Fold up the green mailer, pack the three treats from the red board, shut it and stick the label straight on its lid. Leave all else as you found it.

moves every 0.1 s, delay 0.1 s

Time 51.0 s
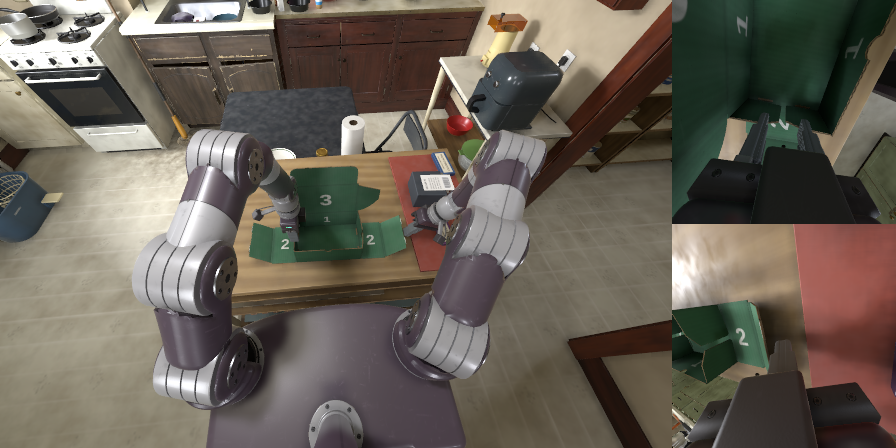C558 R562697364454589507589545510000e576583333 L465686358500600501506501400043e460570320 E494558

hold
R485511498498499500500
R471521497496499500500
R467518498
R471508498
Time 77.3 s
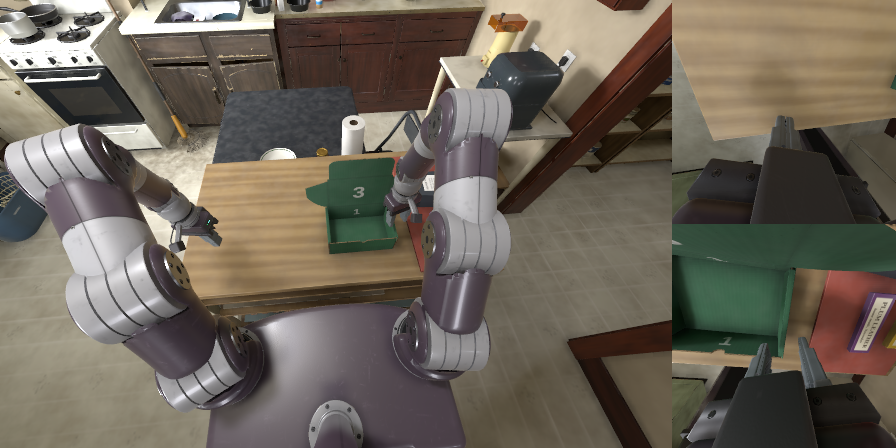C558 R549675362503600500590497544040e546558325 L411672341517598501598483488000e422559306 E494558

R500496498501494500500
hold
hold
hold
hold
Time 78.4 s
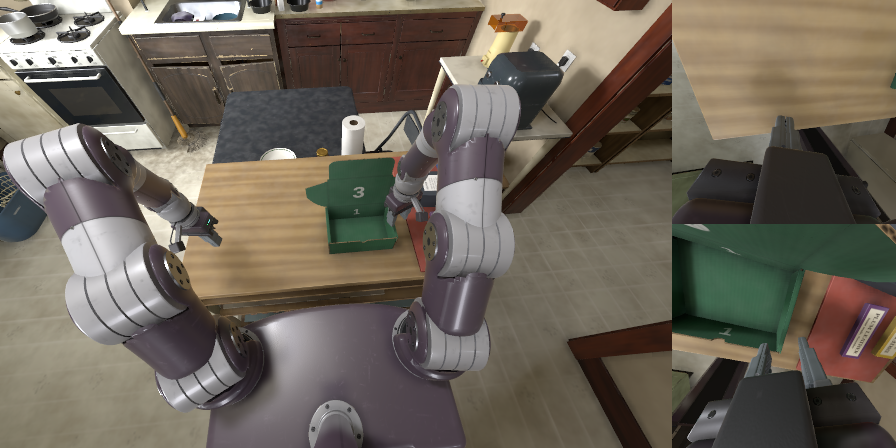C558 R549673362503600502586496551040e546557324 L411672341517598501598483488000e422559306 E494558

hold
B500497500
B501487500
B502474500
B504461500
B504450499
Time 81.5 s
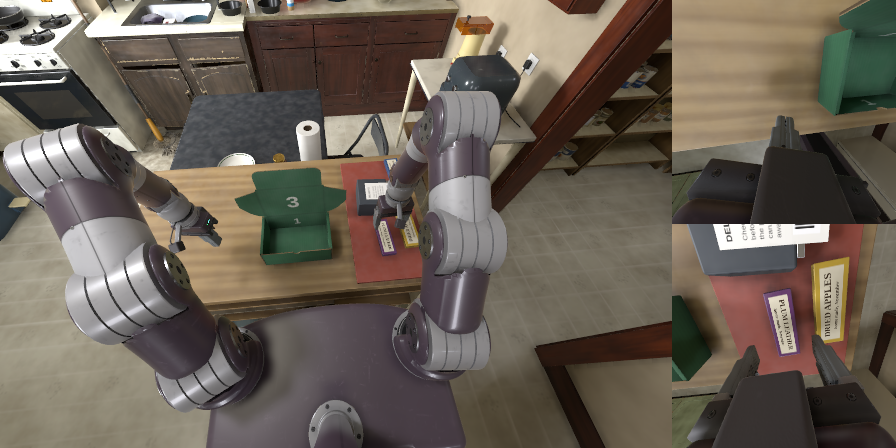C558 R543679361500600500599500514076e544561328 L411672341517598501598483488000e422559306 E494558

R500499498500500500500
hold
hold
R500511499
R501523500
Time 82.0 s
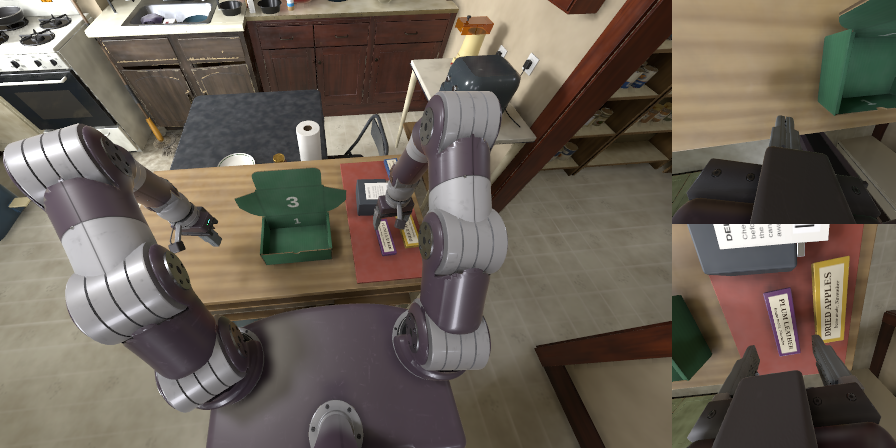C558 R543681361500600500599500514076e544562329 L411672341517598501598483488000e422559306 E494558

R501531500
R501534500
R500532499
R500526498
R500516499
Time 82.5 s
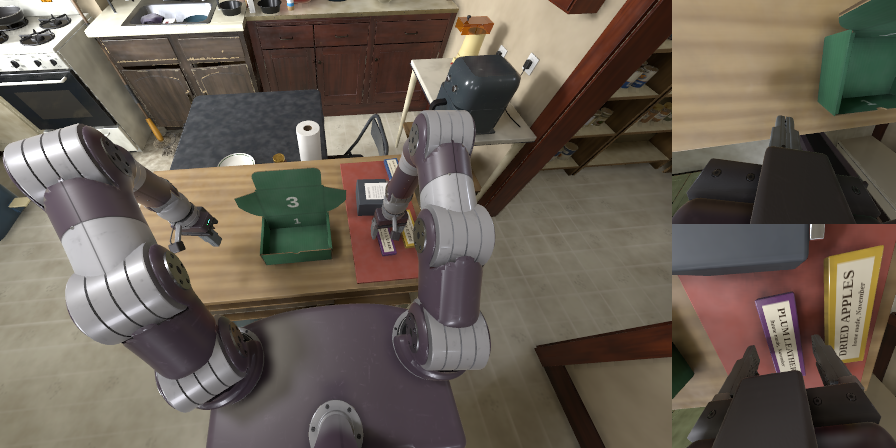C558 R543699361500600500599500514076e544576337 L411672341517598501598483488000e422559305 E494558

R500508499500500500496
R501504498
R501501499500500500496
R500500500
R500500499501500500496
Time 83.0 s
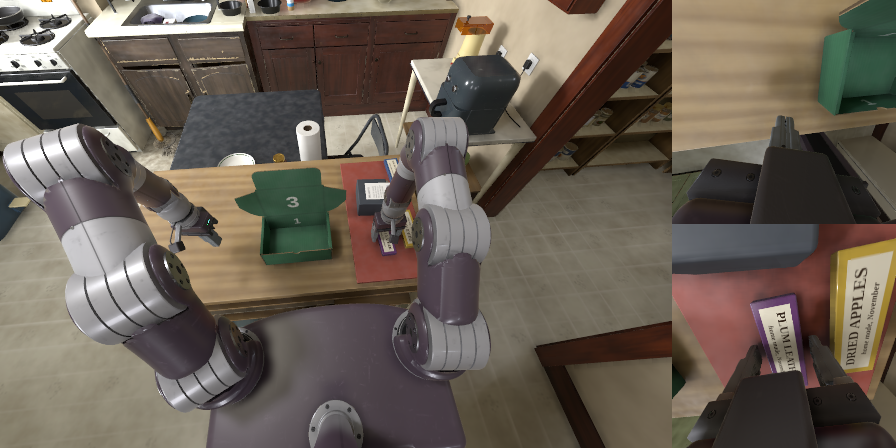C558 R543701361500600500599500514065e544578338 L411672341517598501598483488000e422559305 E494558

hold
R501499499500500500496
hold
R500499500500500500496
hold
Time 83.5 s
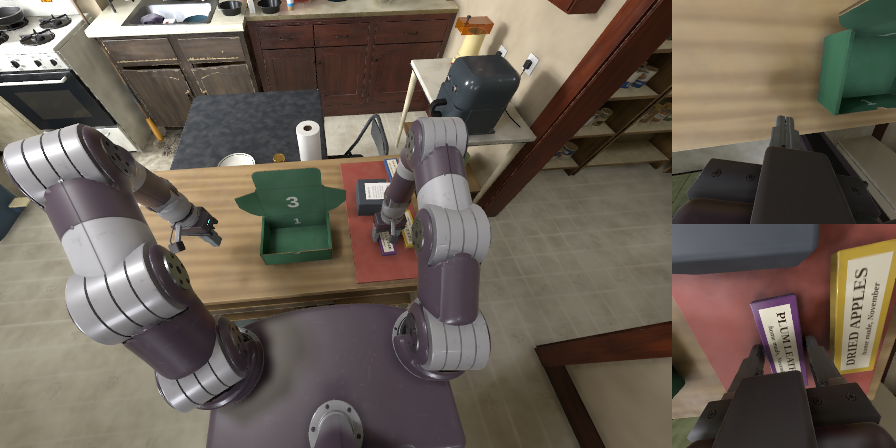C558 R543701361500600500599500514057e544578338 L411672341517598501598483488000e422559305 E494558

R500499499500500500496
hold
R501499499500500500496
R501498499
R501498499500500500496
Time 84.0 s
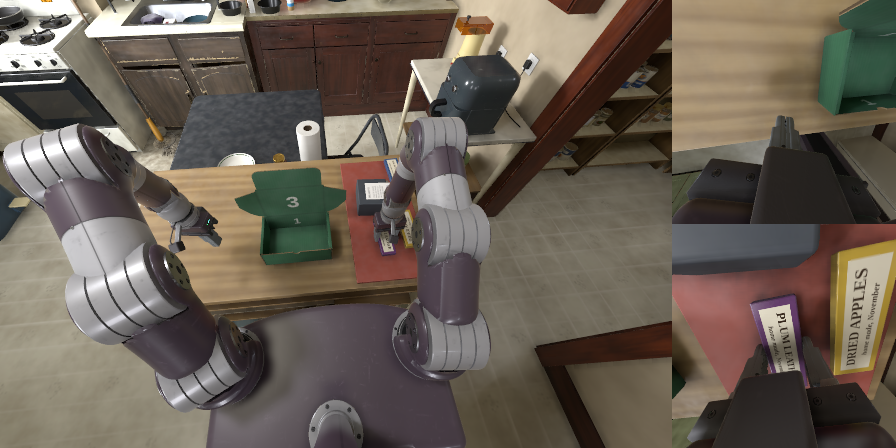C558 R543701361500600500599500514050e544578338 L411672341517598501598483488000e422559305 E494558

R500499499
hold
R500498499
R501486499
R501471499
R500458498500499500500
R499451498500498500500
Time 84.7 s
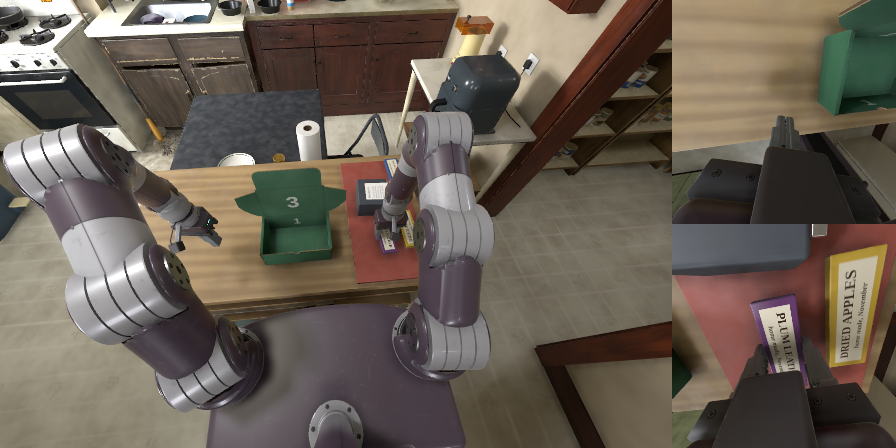C558 R543693361500600500599500514049e544569333 L411672341517598501598483488000e422559305 E494558

R497457498500491500500
R495469497499482500500
R494483496499475500500
R493494495500473501500
R492500494500472501500
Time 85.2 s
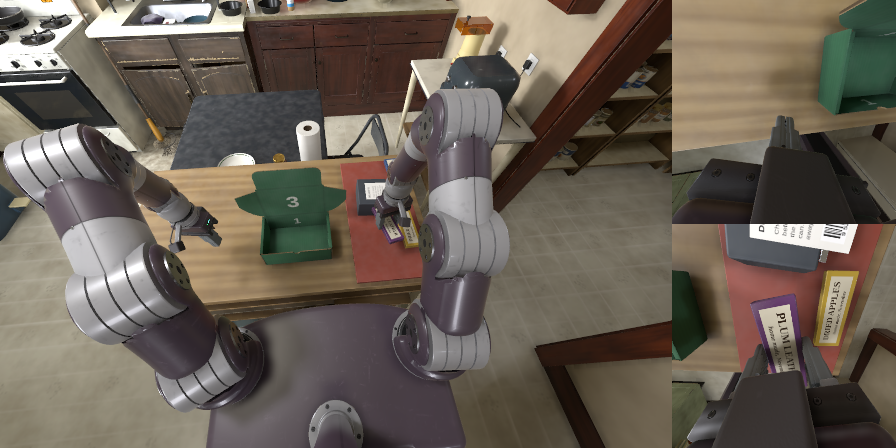C558 R541676360500600500590500543049e542558325 L411672341517598501598483488000e422559306 E494558

R492501494500472500500
R492500494500472500500
R492499494500473500500
R488500494500473500500
R483500495500473501500
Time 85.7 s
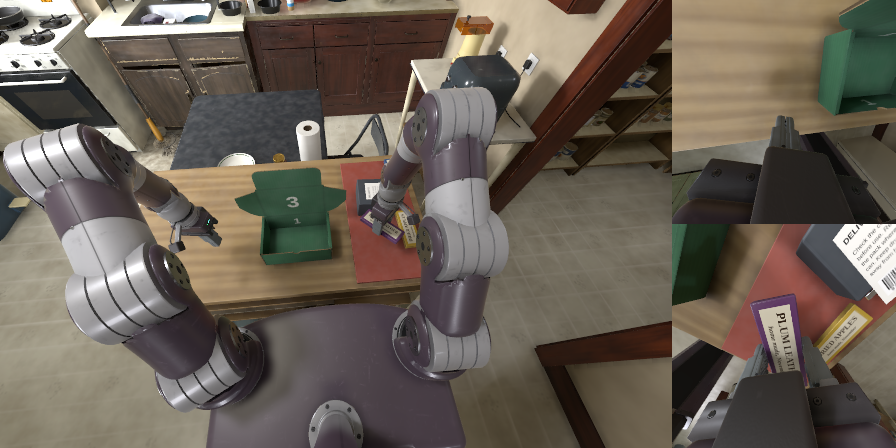C558 R536677357500600500556500583049e538558325 L411672341517598501598483488000e422559306 E494558

R470500496500477501500
R457500497500482500500
R449501498500486500500
R447500499500489501500
R447500499500490501500
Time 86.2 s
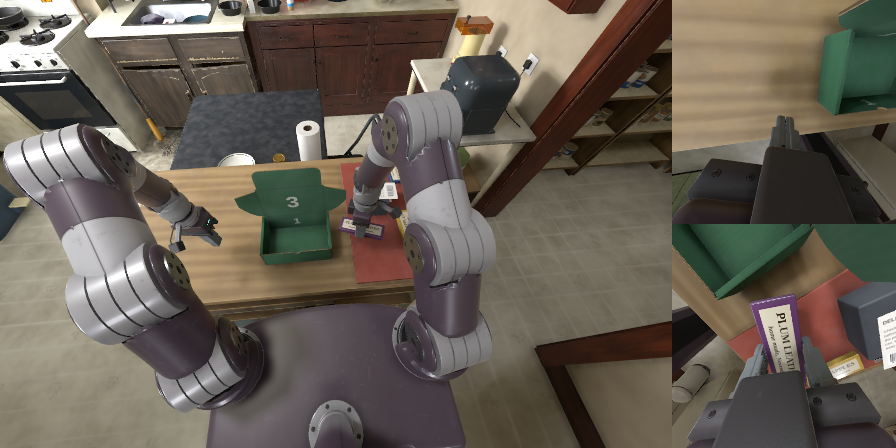C558 R512678356501600500520500598049e524560323 L411672341517598501598483488000e422559306 E494558

R448500499500490501500
R449500499500490501500
R448500500501490501500
R447500499501490501500
R448501499500491501500
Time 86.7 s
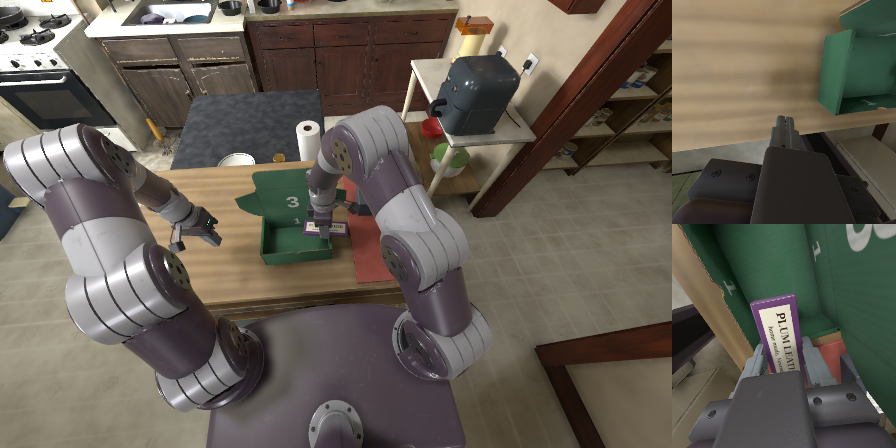C558 R486678356501600500502500600049e507566321 L411672341517598501598483488000e422559306 E494558

R456500499500492501500
R467500499500494501500
R481499500500497502500
R494499500500499501500
hold
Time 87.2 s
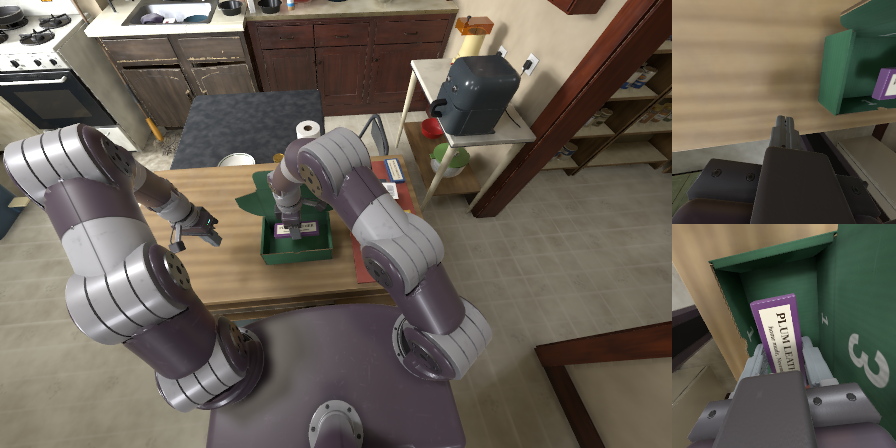C558 R468679356500600500490500599049e500571319 L411672341517598501598483488000e423559306 E494558

hold
hold
hold
hold
R502499499
hold
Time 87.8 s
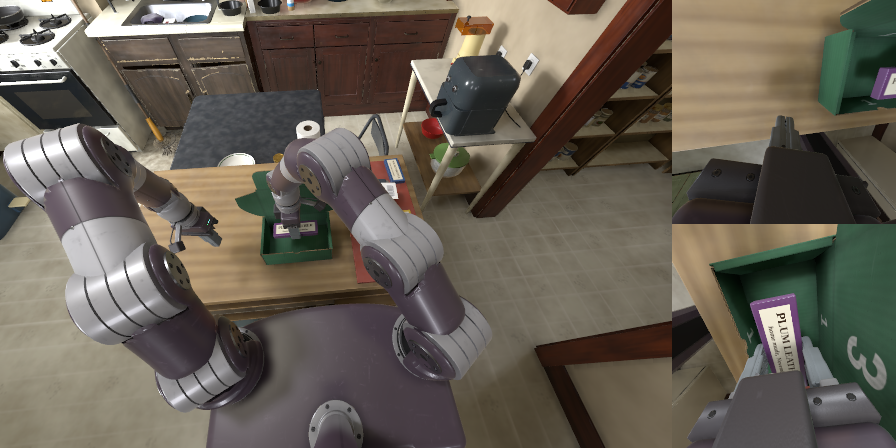C558 R468679356500600500490500600049e500571319 L411672341517598501598483488000e423559306 E494558

hold
hold
R501512499
R502527499
R502537499
R501540500
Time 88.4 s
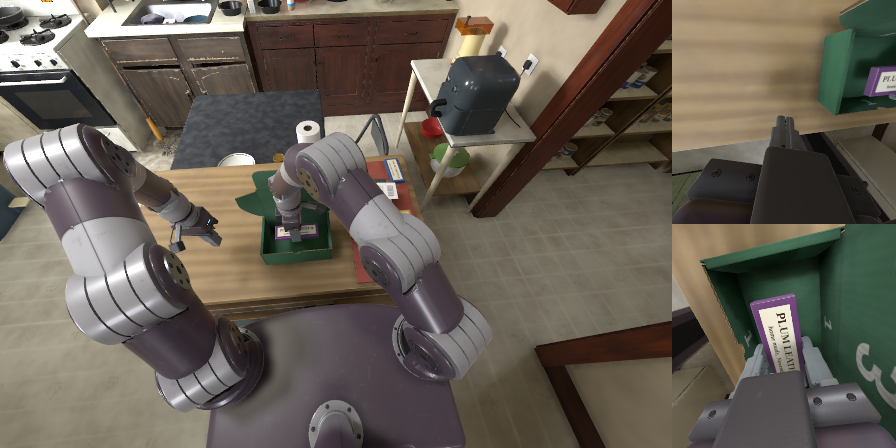C558 R468689356501600499490501600049e498579322 L411672341517598501598483488000e422559306 E494558

R501536499
R501528499
R501518499
R502511499501500501519
R501504499
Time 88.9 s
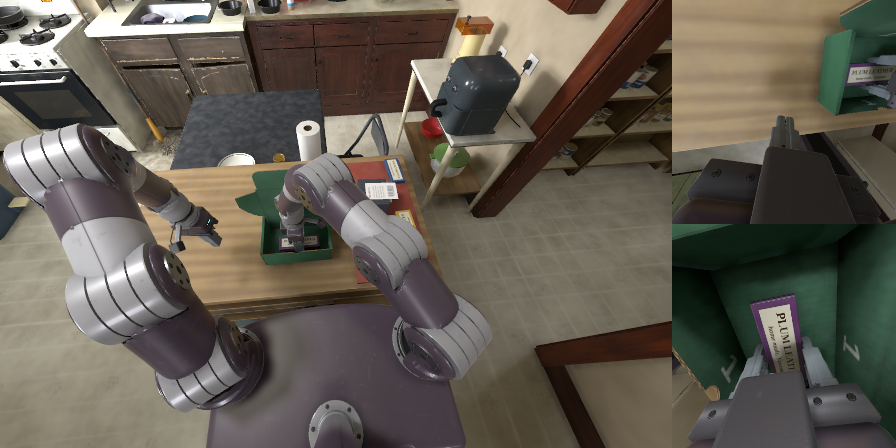C558 R468703356500600500490500600050e495589325 L411672341517598501598483488000e423559305 E494558

R501501499500500500500
hold
hold
hold
R501483499
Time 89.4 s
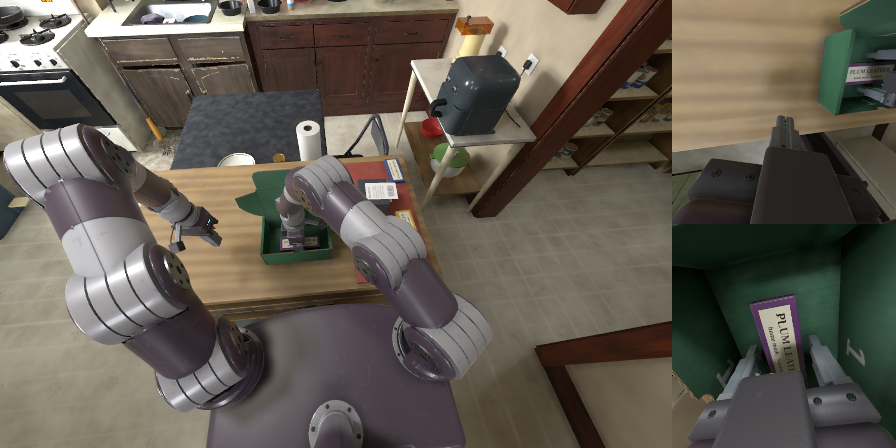C558 R468704356500600500490500600068e495590325 L411672341517598501598483488000e423559306 E494558

R501465499
R502453499
R505450499500501500500
R519457499500504500500
R536469499500507500500
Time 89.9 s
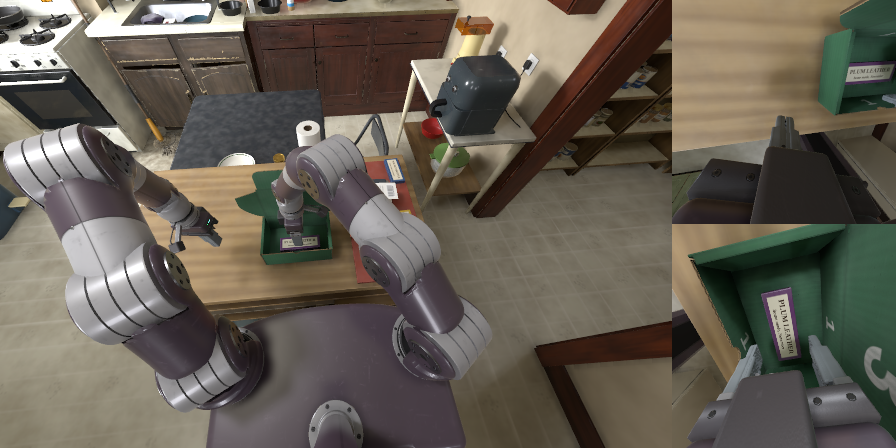C558 R472682356500600501493499600068e501572321 L411672341518598501598483488000e423559306 E494558

R548483499499509500500
R553493500499510499500
R555497500500511499500
R556498499500511499500
R555498498500511499500
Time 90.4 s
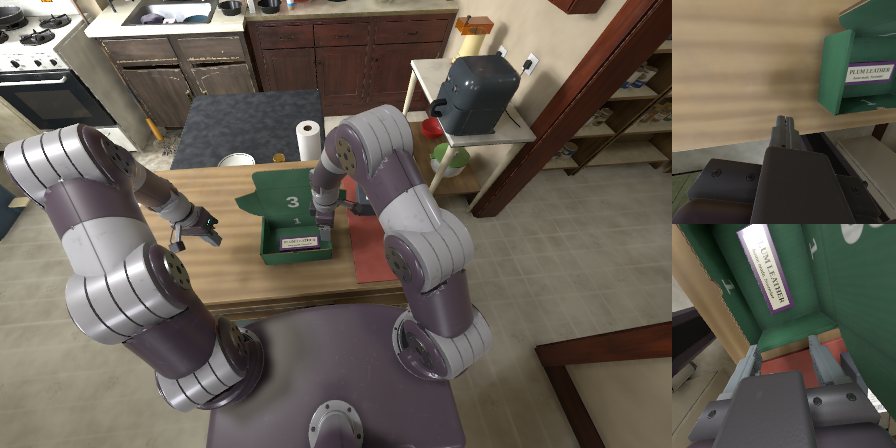C558 R499677356499600500512500599068e517562322 L411672341518598501598483488000e422559306 E494558

R555498498500511499500
R556498499500511499500
R556498500500511500515
R555499501500514500500
R553500504500519499500
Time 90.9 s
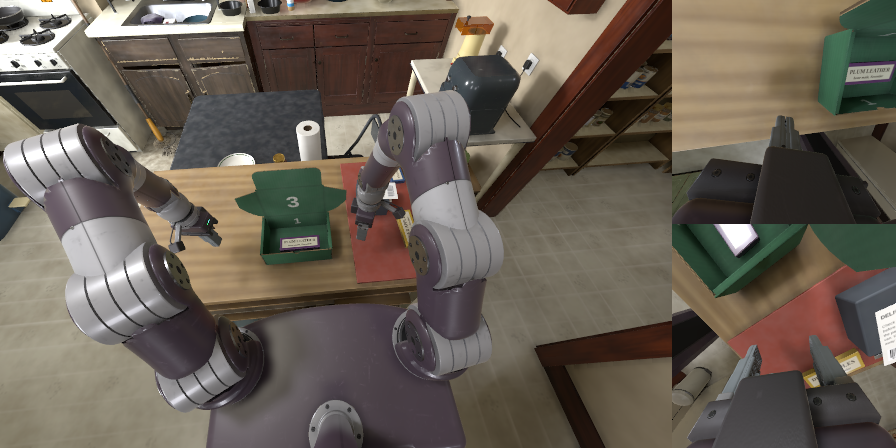C558 R528677357499600500534500594083e535558323 L411672341518598501598483488000e422559306 E494558

R545500507499524499500
R536501510499527499500
R531502512500529499500
R530502513500529499500
R529502513500529499500
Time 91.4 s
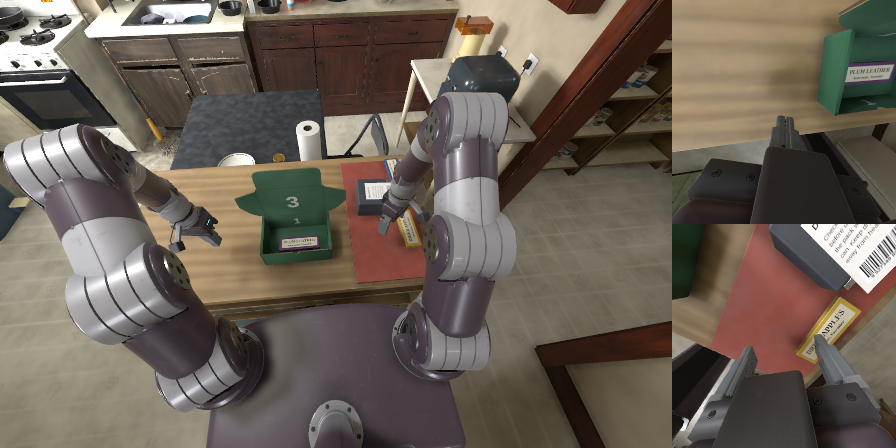C558 R548678363499600500575501566083e547561326 L411672341517598501598483488000e422559306 E494558

R529503512500529499500
R529502512501528499500
R528501512501527499500
R523501510500523499500
R517501507500517499500
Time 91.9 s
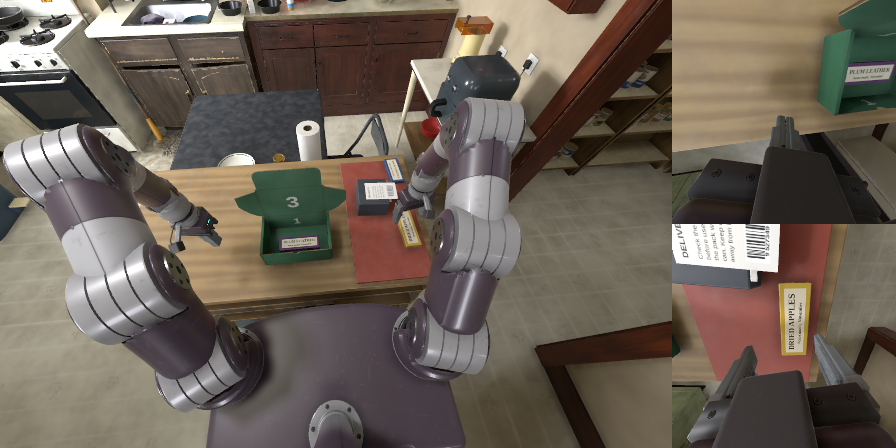C558 R563679369500600500598500521083e556565329 L411672341517598501598483488000e422559306 E494558

R509501503500509500500
R503499501e502499504 Le500501500
hold
hold
hold
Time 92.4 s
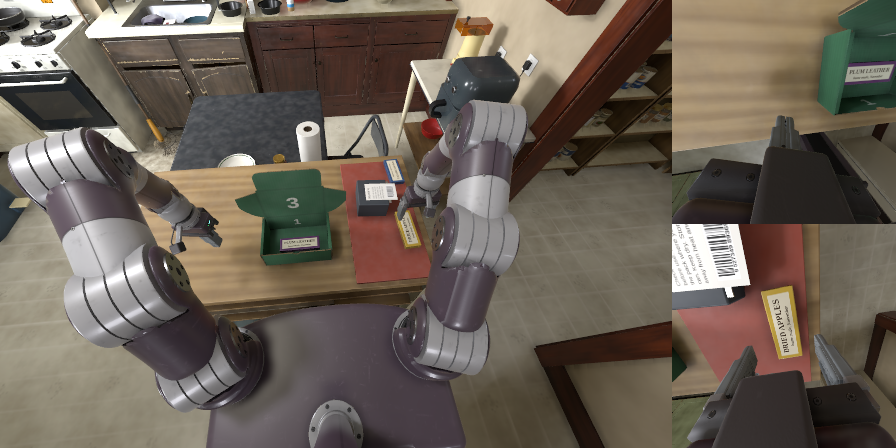C558 R565680370500600500599500513083e557567331 L411673341517598501598483488000e422560305 E494558

hold
hold
R499499499
hold
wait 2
R500511498 Le502503498
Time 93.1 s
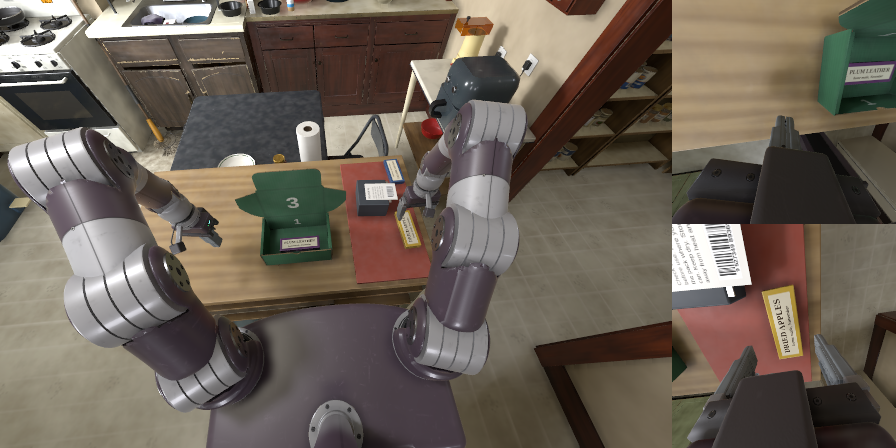C558 R565681371500600500599500513083e557566331 L411672341517598501598483488000e422560305 E494558

R501523498
R501531499
R501533499
R501532499
R501526499
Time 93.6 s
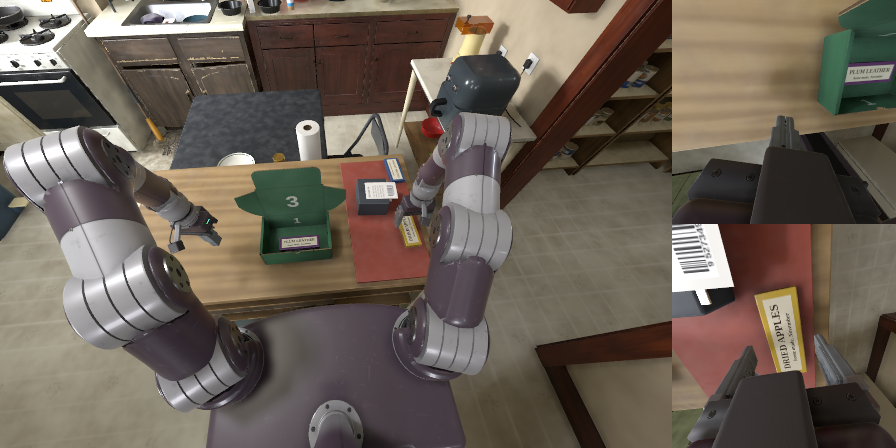C558 R565695370500600499599501513083e559577336 L411671341517598501598483488000e422559305 E494558

R500517498
R500508499501500499496
R500503499
R500501499
R500501499500500500496
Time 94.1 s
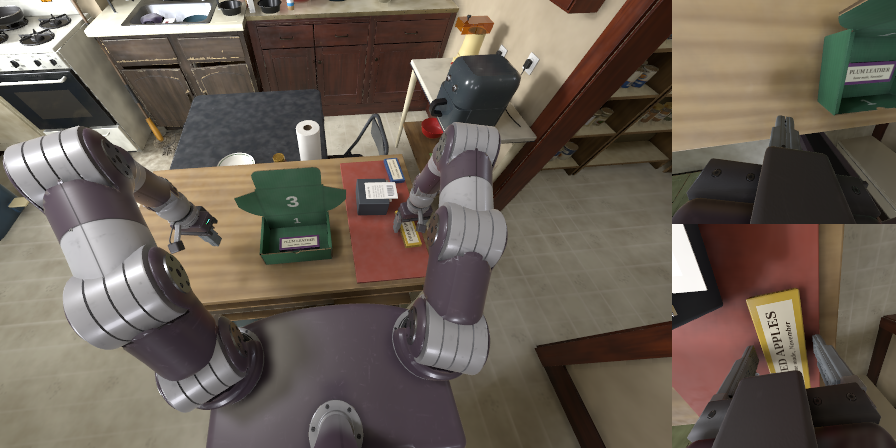C558 R565701370500600500599500513075e559581338 L411671341517598501598483488000e422559305 E494558

hold
R500500499500500500496
hold
R500499499500500500496
hold
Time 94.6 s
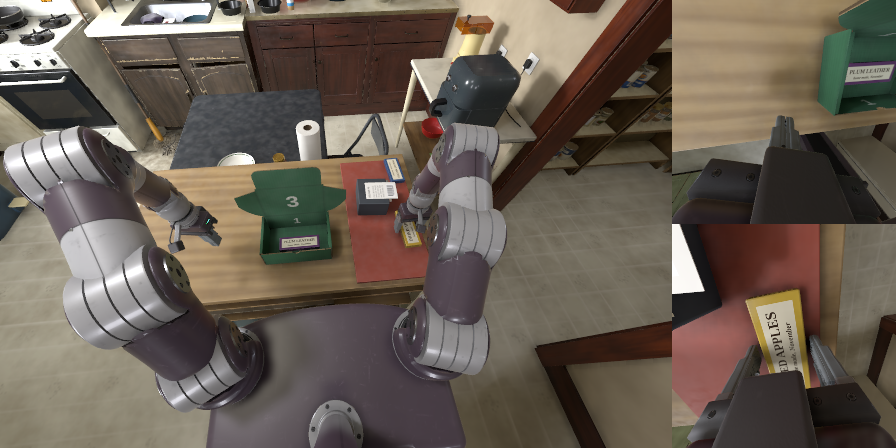C558 R565701370500600500599500513067e559582338 L411671341517598501598483488000e422559305 E494558

R500499499500500500496
hold
R500498499500500500496
hold
R500498499501500500496
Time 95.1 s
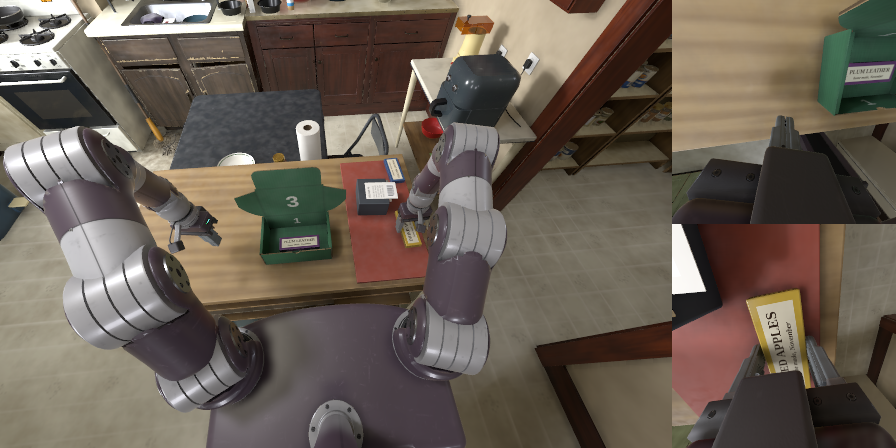C558 R565701370500600500599500513059e559582338 L411671341517598501598483488000e422559305 E494558

hold
R501499499500500500496
hold
R500499499
R500488499
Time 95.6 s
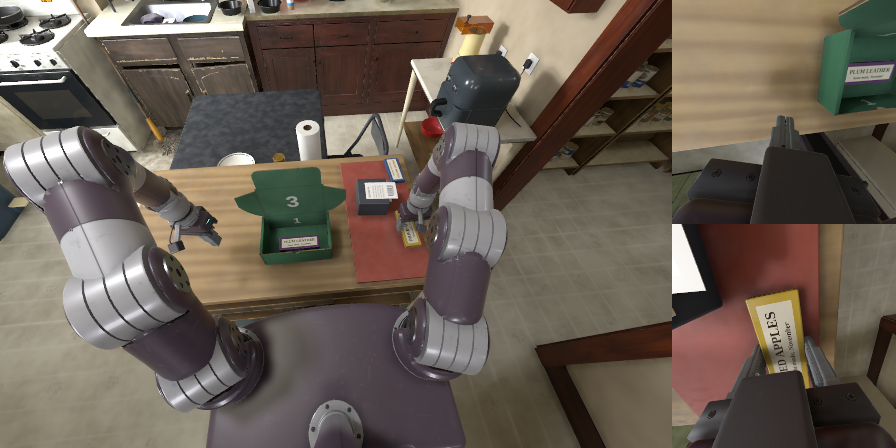C558 R565700370500600500599500513055e559581338 L411671341517598501598483488000e422559305 E494558

R500472499
R500458499500499501500
R499450498
R492455495499492500500
R482468491499482500506
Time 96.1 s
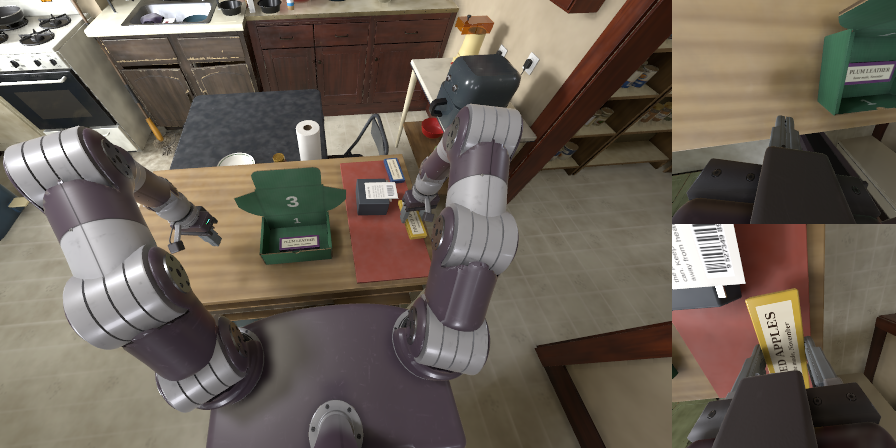C558 R564680369500600500598500518055e556566330 L411671341517598501598483488000e422559305 E494558

R475482488500475500500
R472493486500472500500
R471499486500472500500
R471500486500472501500
R472500486500472501500
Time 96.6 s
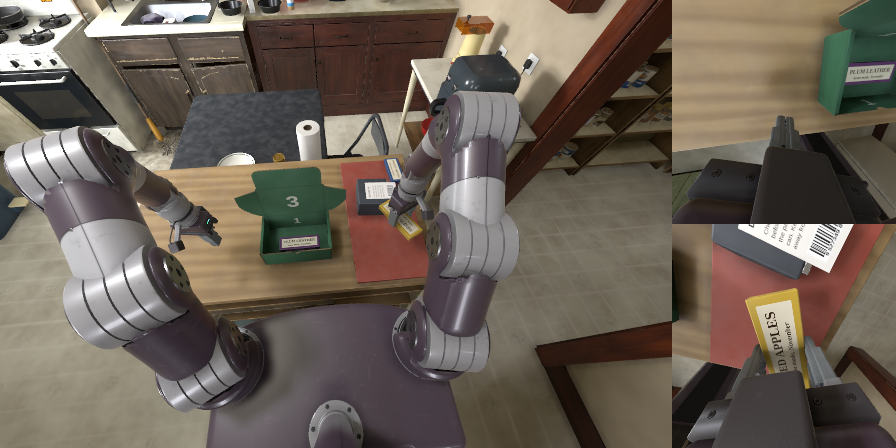C558 R547676362500600501573499568054e547559325 L411671341517598501598483488000e423559305 E494558

R472500485499472501500
R469500486500472500500
R466500487500472500500
R459501490500476501500
R452501494500483501500
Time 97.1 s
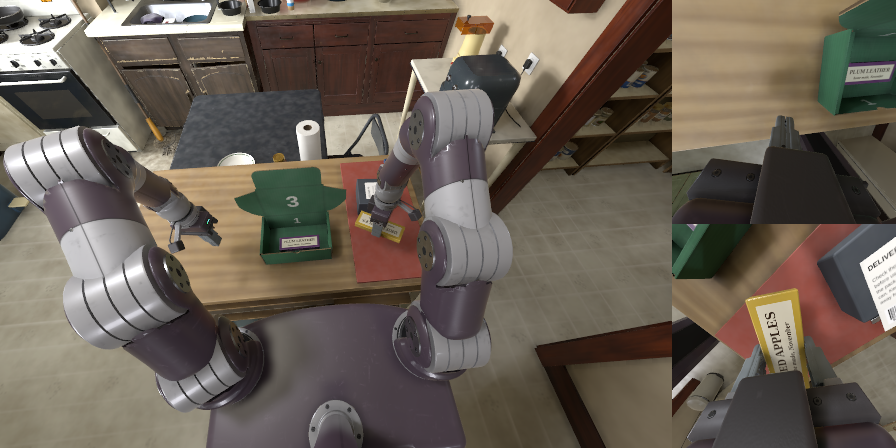C558 R527677356501600500532499595054e535558323 L411671341517598501598483488000e423559305 E494558

R448500498500487501500
R447500499500489501500
R447501499500490501500
R448500499500490501500
R448500500500490501500
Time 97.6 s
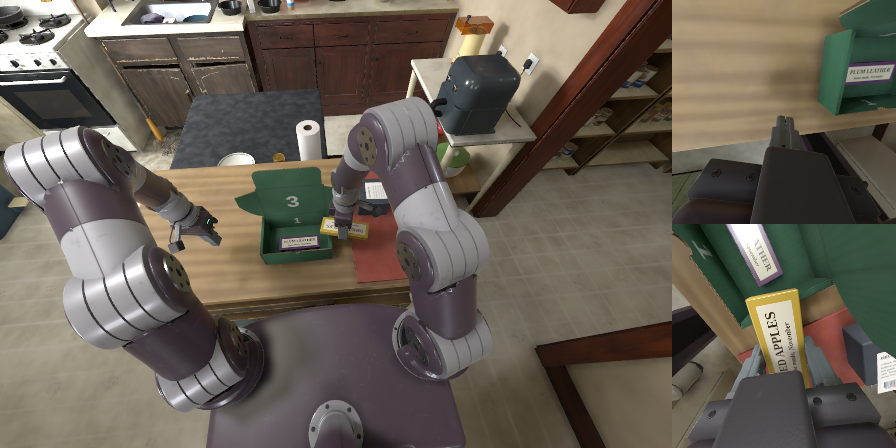C558 R501677356501600500513500599054e518561321 L411671341517598501598483488000e423559305 E494558

R447500500500490501500
R447501500500490501500
R447500500500490501500
R455500500500491501500
R465500500500493501500
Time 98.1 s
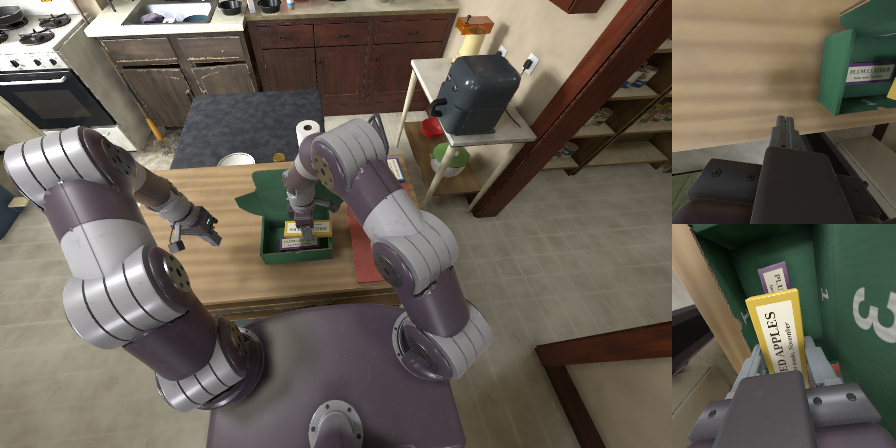C558 R473678356501600500493500600054e503569319 L411671341517598501598483488000e423559305 E494558

R480500500
R493499499500499501500
hold
hold
hold
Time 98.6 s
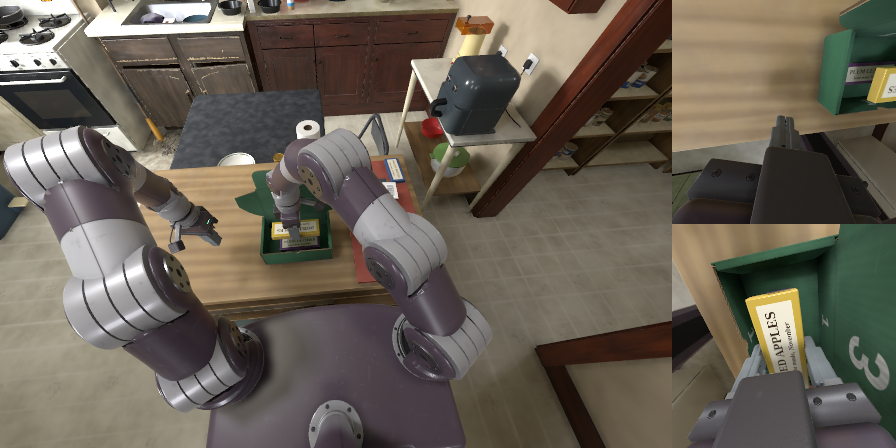C558 R468678356500600500490500599054e500571319 L411671341517598501598483488000e423559305 E494558

hold
R501499500
R502499500
hold
hold
hold
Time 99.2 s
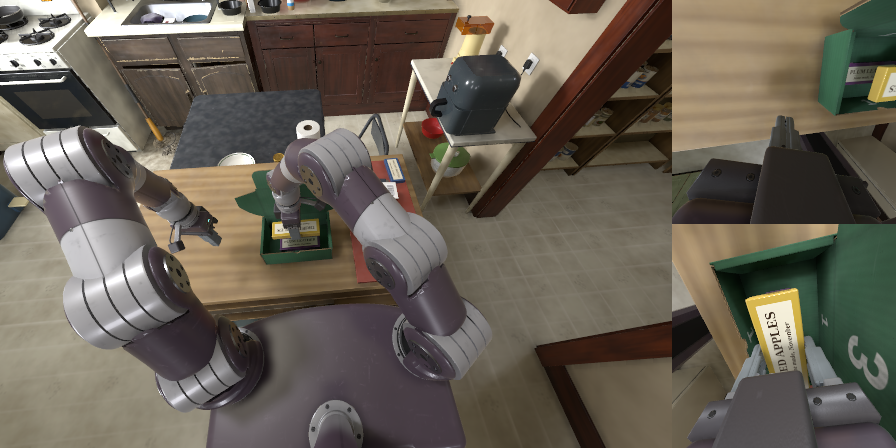C558 R468678356500600500490500599054e500571319 L411671341517598501598483488000e423559305 E494558

R501510499
R501521499
R501530499
R501532500
R502529499
